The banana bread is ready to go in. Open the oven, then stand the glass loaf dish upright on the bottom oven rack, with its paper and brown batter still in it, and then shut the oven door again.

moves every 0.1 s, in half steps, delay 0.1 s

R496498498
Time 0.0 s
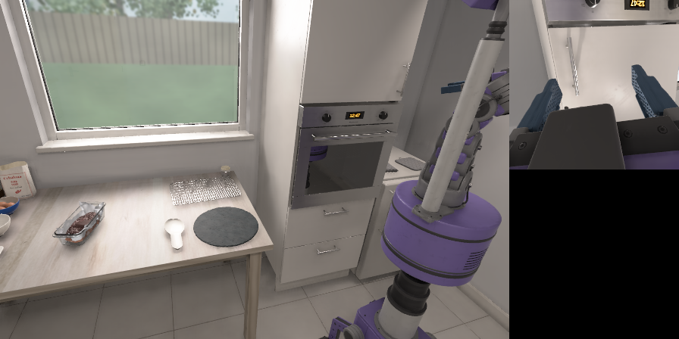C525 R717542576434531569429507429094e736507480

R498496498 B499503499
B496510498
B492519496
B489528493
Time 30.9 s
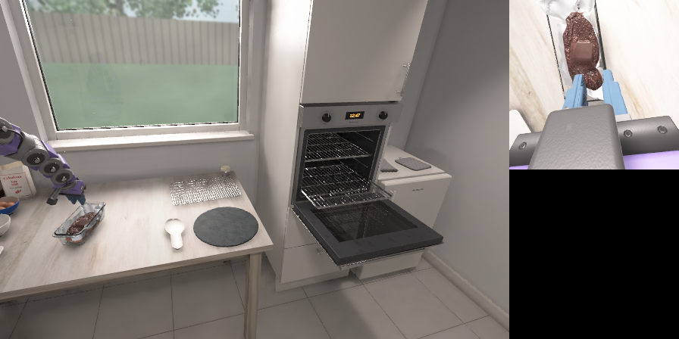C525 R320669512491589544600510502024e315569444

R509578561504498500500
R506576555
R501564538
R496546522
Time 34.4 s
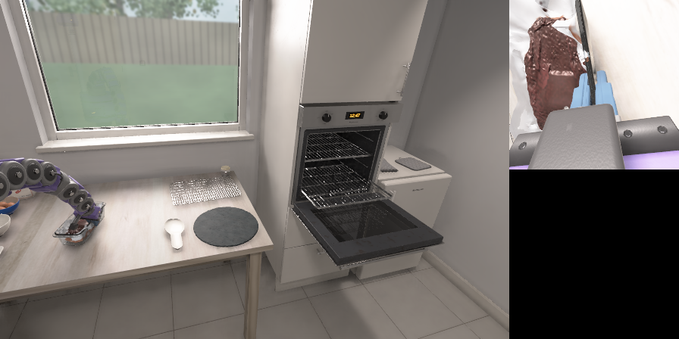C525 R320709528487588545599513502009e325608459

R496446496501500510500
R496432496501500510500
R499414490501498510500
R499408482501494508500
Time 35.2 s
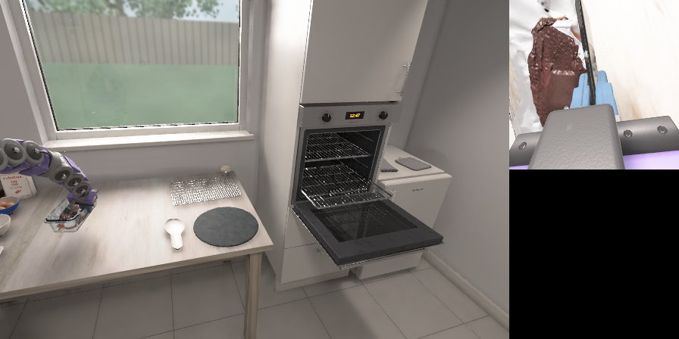C525 R320683519478588542597519512010e325588450

R505438420500474504500
R504446426500474504500
R503454434498478504500
R500464446498482504500
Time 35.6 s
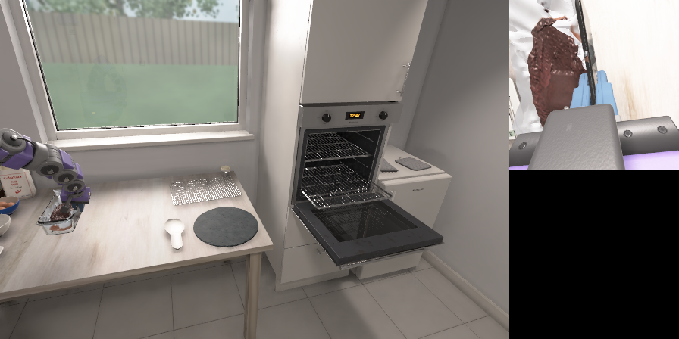C525 R322672502470588537593518532010e321575439

R501470462500488504500
R500480480
hold
R496488498
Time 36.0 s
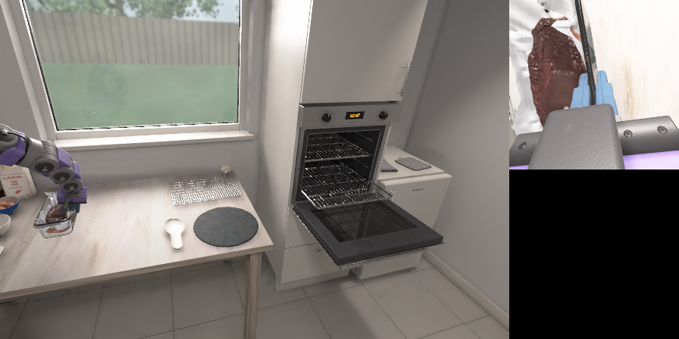C525 R322669497469588535591518537010e320572437

hold
hold
hold
B500498500
R498488494 B499489499
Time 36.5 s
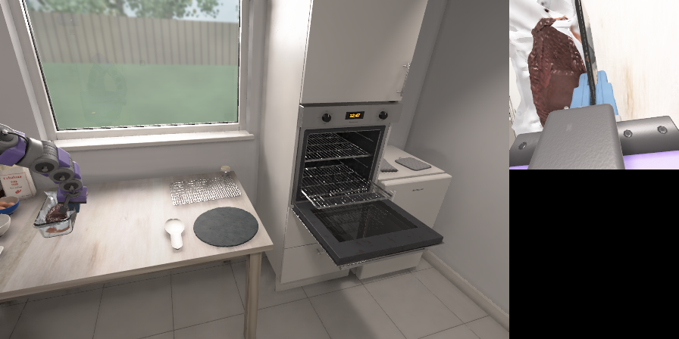C525 R322669498468588535591518537010e320572437

B497476498
B495463498
B493453497
B492446496
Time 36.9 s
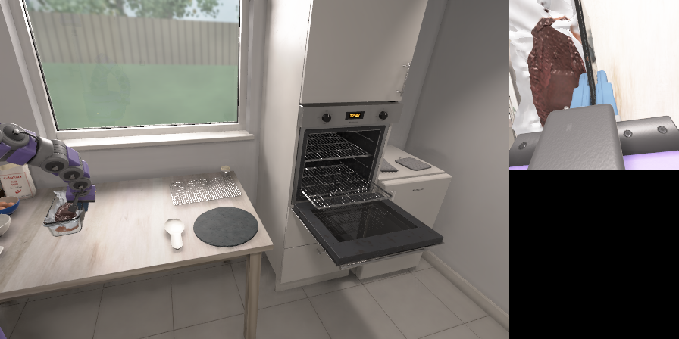C525 R333669500469588536592517536010e331573440

B492441496
R500490496498498506500 B492439496
B492439496
R497488494500500506500 B492442496
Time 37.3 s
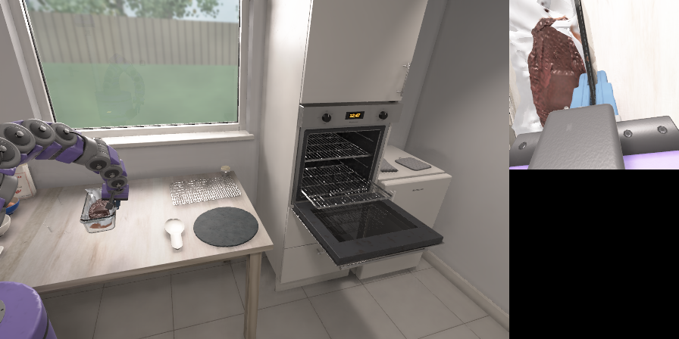C525 R363669507468588535591519536010e358573446

B492448497
R495488494498500506500 B493455497
B495465497
B497476498
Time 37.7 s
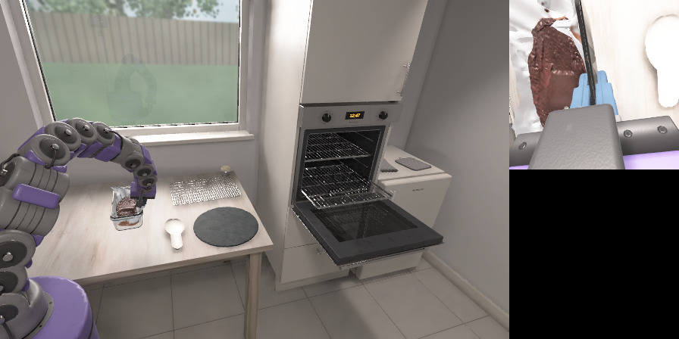C525 R387670512467588535592520535010e382572451

B499488499
B500496500
B500496500
B499491500
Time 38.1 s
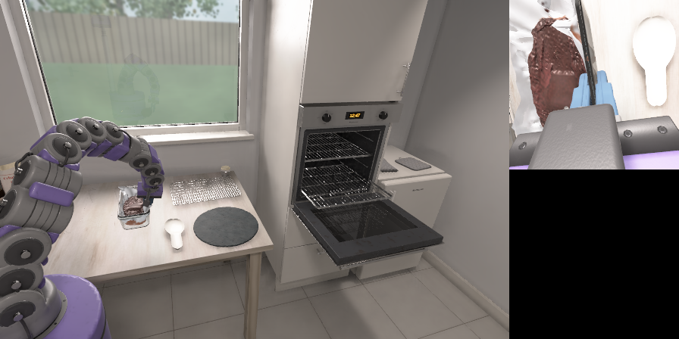C525 R391669513468588535592520534010e387572452

B498485500
B498479499
B498475499
R506492497500500506500 B498472499
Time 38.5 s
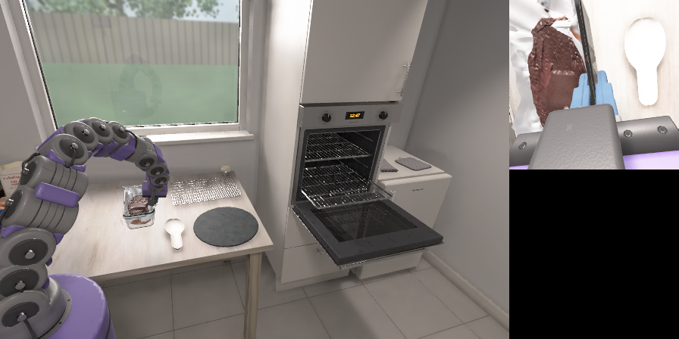C525 R398669514468588536592519534010e395573454

R502490496 B498469498
B497465498
B497461498
B496456498
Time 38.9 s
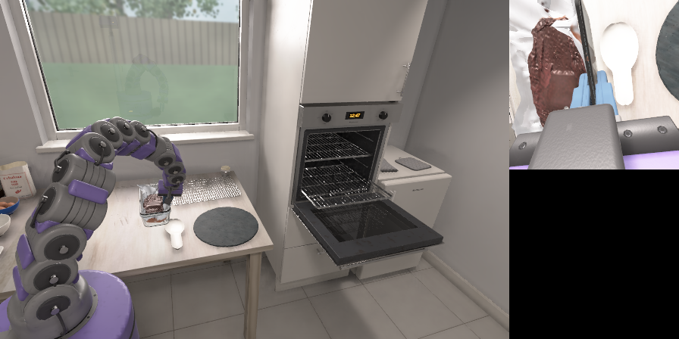C525 R413669518468588536592520534010e409573458

B496452498
B496449498
B496446498
B495443498
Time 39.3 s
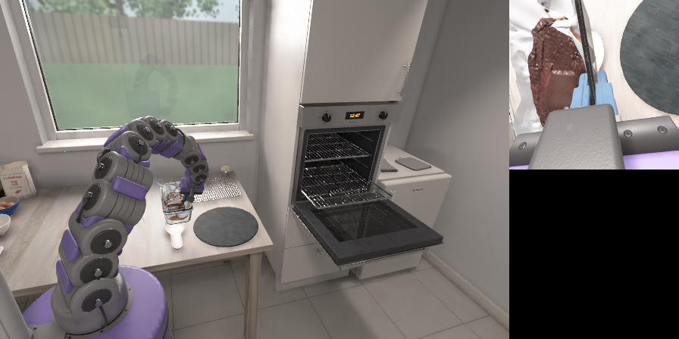C525 R435669524468588536592520533010e430573463

B495440497
B495438497
B494435497
B494433497
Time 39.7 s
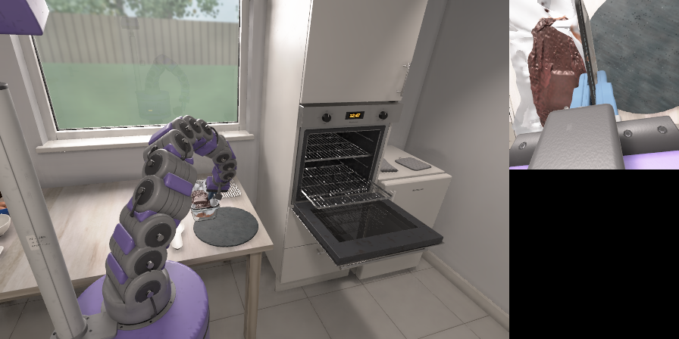C525 R463669531469588536593520532010e457573470

B494431497
B494430497
B494429497
B494428496
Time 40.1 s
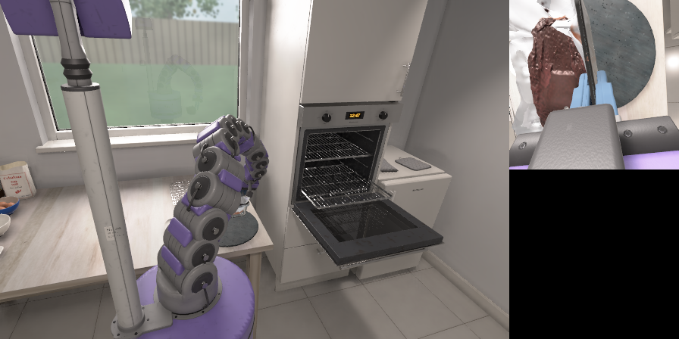C525 R495669538469588537593520532010e487573477

B494427496
B494427497
B494427497
B494427497
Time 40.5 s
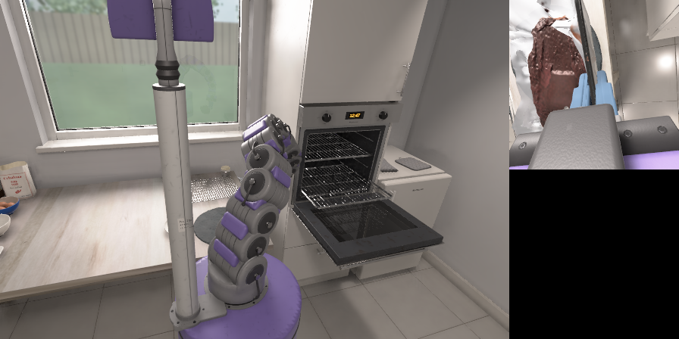C525 R528669545469588537593520531010e520573485

B494427497
B494428497
B494429496
B494431496
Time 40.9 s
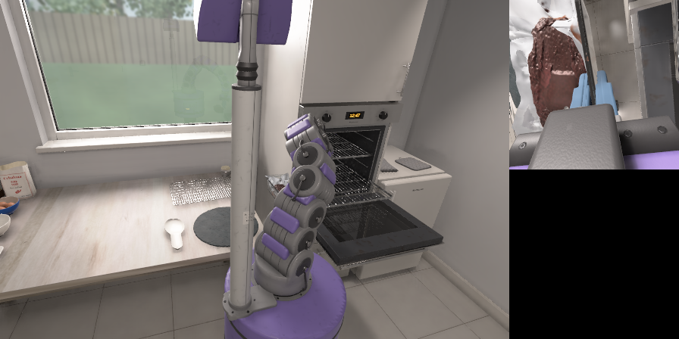C525 R562669552470588537593520530010e552573492

B494433497
B494434498
B495436497
B495439497
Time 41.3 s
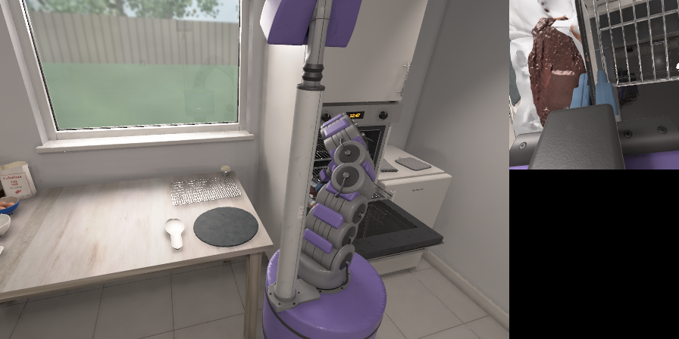C525 R596669559470588538594520529010e590573499

B495442497
B495445498
B496448498
B496451498
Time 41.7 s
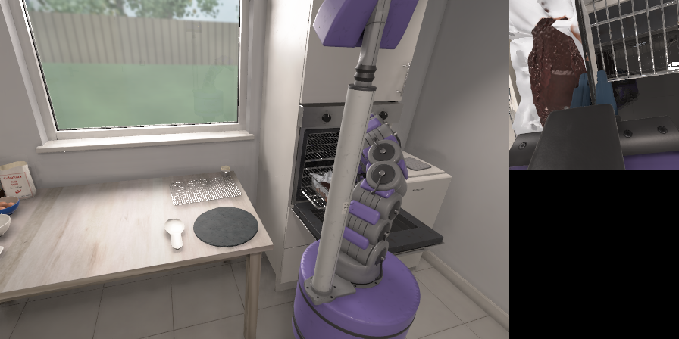C525 R619669563470588538594520528010e609572503

B496454498
B497458498
B497462498
B497466498
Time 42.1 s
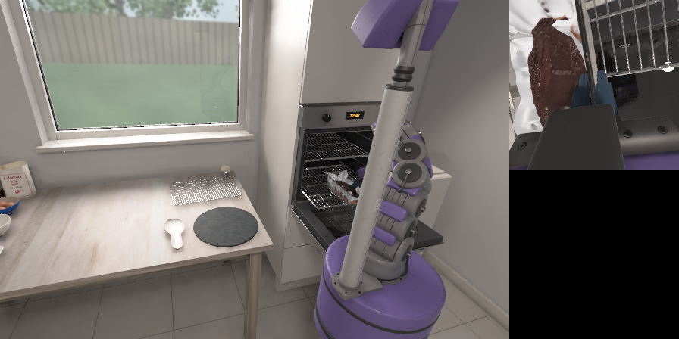C525 R639669567470588538594520527010e630572507

B497471499
B498475499
B499479499
B499484499
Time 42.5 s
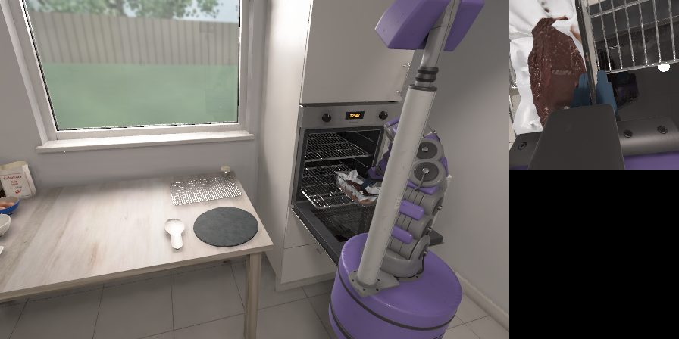C525 R653669570471588538594520527010e645572510

B499488499
B499493500
hold
hold
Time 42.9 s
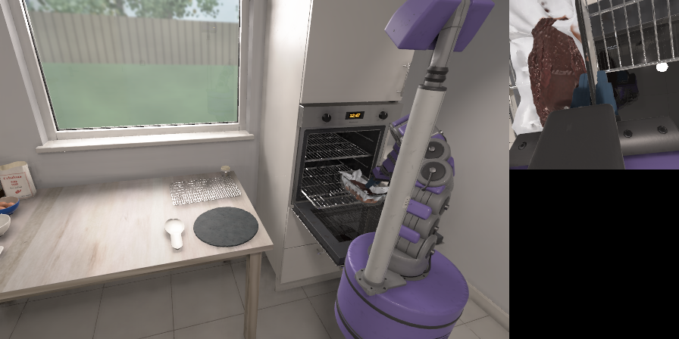C525 R657669571471588538594520527010e649572511

hold
hold
hold
R493494513
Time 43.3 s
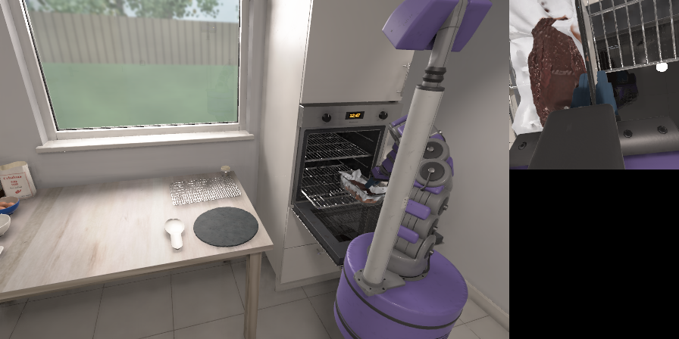C525 R656669570471588538594520527010e649572511

R483496533500500506500
R474500552499500508500
R466500567
R464502577501500508500
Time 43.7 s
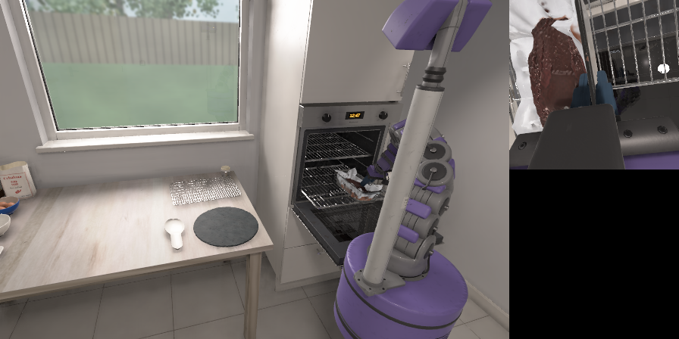C525 R652671580470588537594521527010e651576514

R465496585
R471492588
R473492590
R475496584
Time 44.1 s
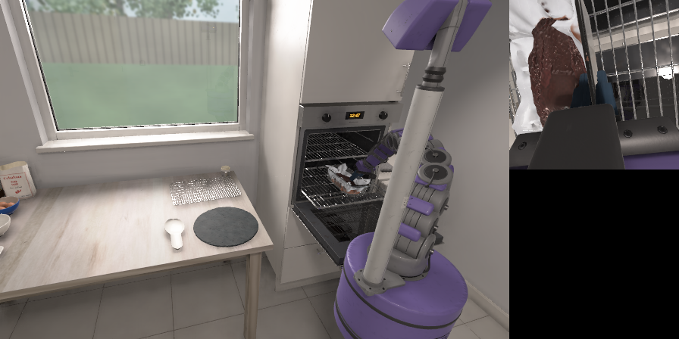C525 R645674600468587537594522528010e657586524

R478500570
R486508547
R492518521
R496514504502500502500
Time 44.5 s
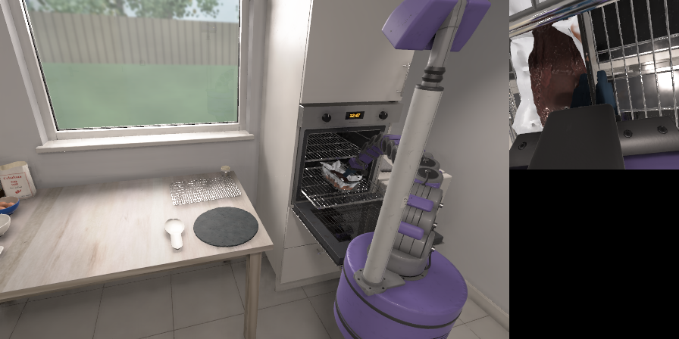C525 R642677615469587538594522527010e658598535

R496508496500500500500
R496498496500500500500
R496494496502500498500
R498492496502500498500
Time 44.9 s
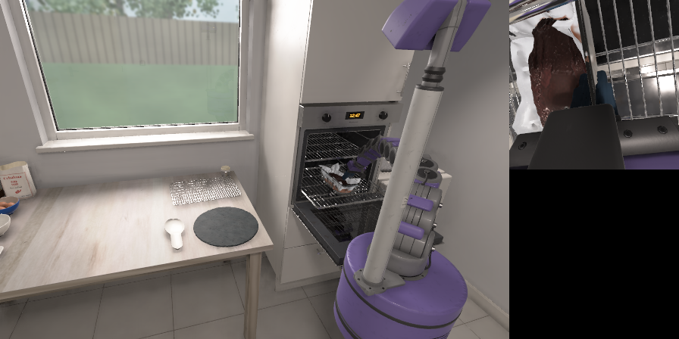C525 R641682615472587539594518527010e656601536

R498492494498498498500
R496494496498498498500
hold
R496492496498500502500
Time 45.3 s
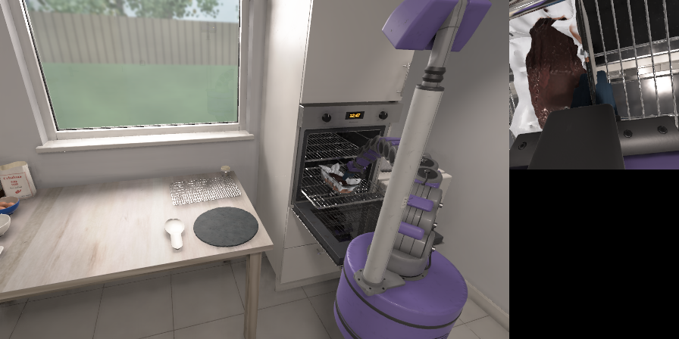C525 R642682615474588540595515528009e655600535

hold
R496500498500500498510
hold
hold
hold
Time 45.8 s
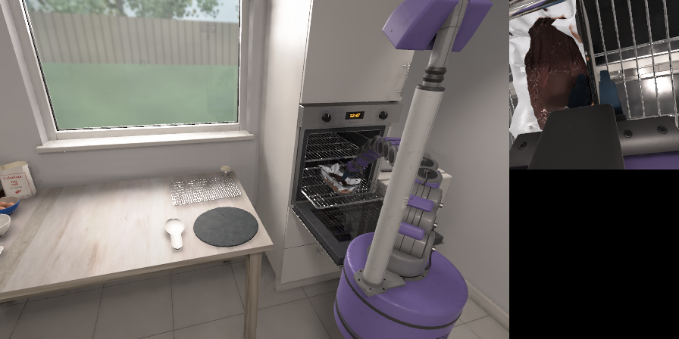C525 R642682615475588541595514528019e654600536

R498494496
R504476496500500496500
R508454495500500494500
R509434493
